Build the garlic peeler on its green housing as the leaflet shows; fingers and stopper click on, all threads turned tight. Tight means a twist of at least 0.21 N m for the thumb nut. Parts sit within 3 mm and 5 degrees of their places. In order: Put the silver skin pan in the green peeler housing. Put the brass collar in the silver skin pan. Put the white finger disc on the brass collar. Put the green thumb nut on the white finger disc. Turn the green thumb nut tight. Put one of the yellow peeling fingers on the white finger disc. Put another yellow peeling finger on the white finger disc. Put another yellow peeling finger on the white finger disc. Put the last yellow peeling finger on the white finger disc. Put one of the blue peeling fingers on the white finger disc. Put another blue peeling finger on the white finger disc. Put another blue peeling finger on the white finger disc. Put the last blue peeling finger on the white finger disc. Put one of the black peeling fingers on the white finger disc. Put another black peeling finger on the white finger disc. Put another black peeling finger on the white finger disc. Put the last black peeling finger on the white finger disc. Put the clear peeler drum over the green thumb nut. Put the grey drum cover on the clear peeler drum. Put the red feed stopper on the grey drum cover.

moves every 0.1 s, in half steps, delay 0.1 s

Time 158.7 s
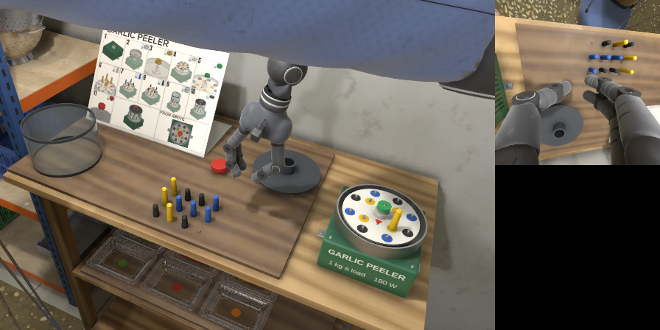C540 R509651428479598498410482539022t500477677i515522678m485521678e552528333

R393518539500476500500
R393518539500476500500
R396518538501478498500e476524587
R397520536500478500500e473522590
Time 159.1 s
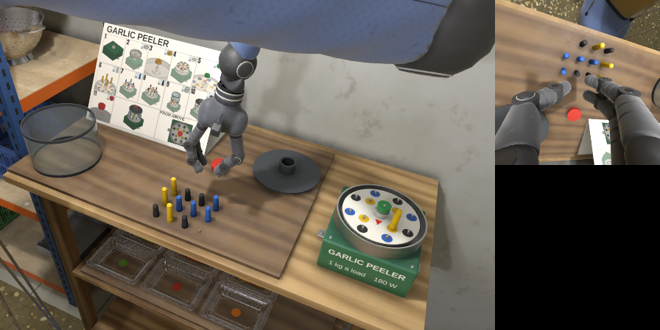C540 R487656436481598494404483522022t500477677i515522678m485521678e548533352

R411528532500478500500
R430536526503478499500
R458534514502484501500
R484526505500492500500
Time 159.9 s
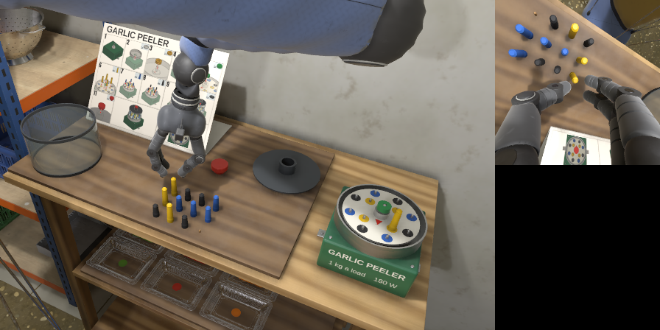C540 R466667444483598491401483502022t500477677i515522678m485521678e540542373

hold
R500512500
R503524499
R501530498
R498528499t500504500i500495500m500496500
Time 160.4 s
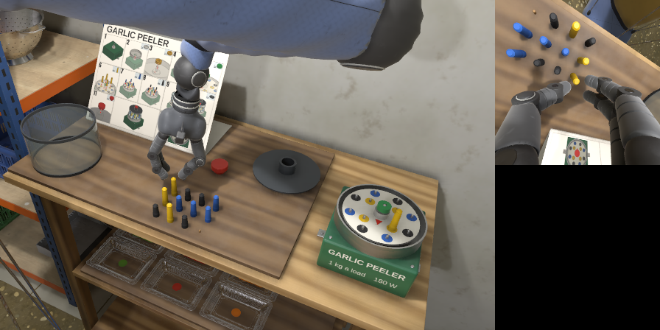C540 R467669444483598491401483502022t500477677i515522678m485521678e540544373

R496518500t500505500
R497508501t500505500i500494500m500496500
Rt500505500i500494500m500496500
Rt500505500i500494500m500496500
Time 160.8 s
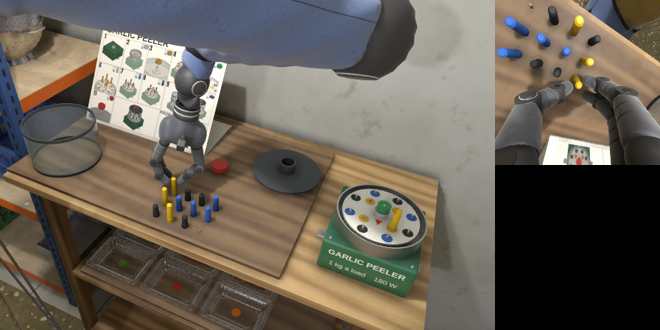C540 R467674444483598491401483502014t500481677i515517678m485518678e539546373

Rt500505500i500494500m500496500
Rt500500499i500499499m500496500
Rt500499499m500496500
Rm500496500
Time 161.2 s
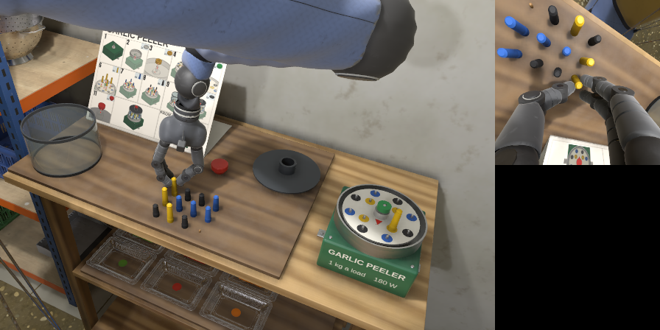C540 R467674444483598491401483502007t500484677i515514679m485514678e539546373

Rm500495500
Rm500495500
Rt500508497i500494498m500495498
Rt500524489i500482492m500484492
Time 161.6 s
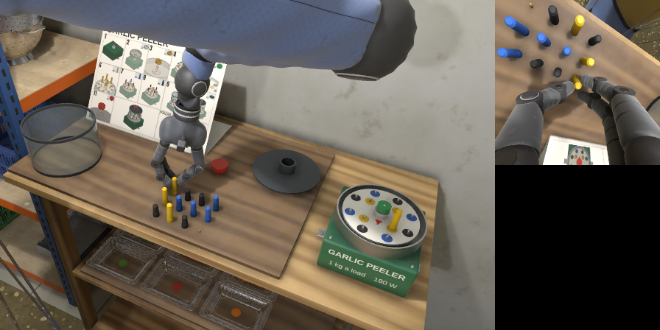C540 R467674444483598491401483502006t500483676i515514678m485509678e539546373

R498494499t500536478i500470484m500475484
R498480499t500536476i500466481m500475484
R500460500500498500500t500535477i500464480m500479487e509472496
R519442494500494500500t500534478i500463480e516454486
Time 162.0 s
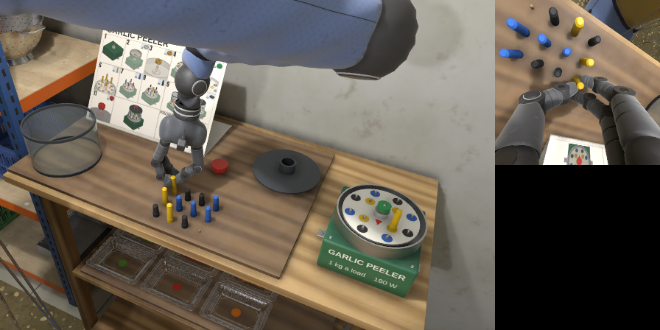C540 R467672444483598491401483502000t500490674i515514678m485498672e540546373

R544434489500492500500
R572444484500492500500
R592460476500492500500
R600468474500490500500
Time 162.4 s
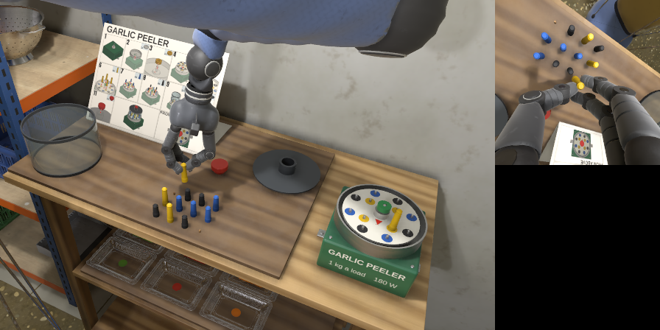C540 R476660442484598491401483497000t500490674i515514678m485497672e544535366

R603468477498490499500e520458449
R602470479498490499500e516460457
R600470478498490499500e515456454
R602470475498490499500e512438468
